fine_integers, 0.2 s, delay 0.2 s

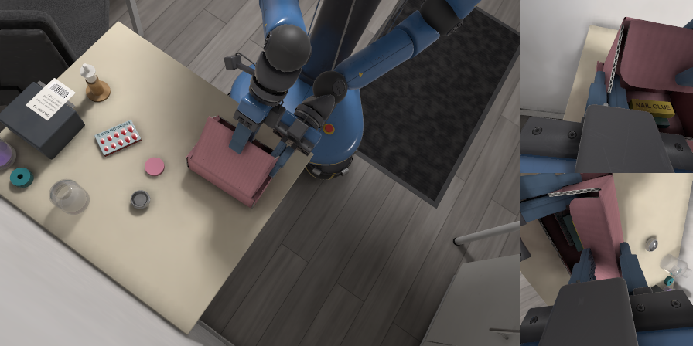R 574 -41 145, 45 -6 -89, 88 -12 46, 35. L 579 36 88, 96 -14 -23, -15 -99 -1, 6. Base. Camera 880 59 898, -33 -5 -94, -46 88 12
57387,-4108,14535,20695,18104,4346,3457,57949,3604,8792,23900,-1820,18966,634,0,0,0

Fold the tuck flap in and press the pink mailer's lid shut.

57383,-4124,14260,20763,18091,4324,3152,57963,3608,8858,23887,-1842,18958,2134,0,-8,2
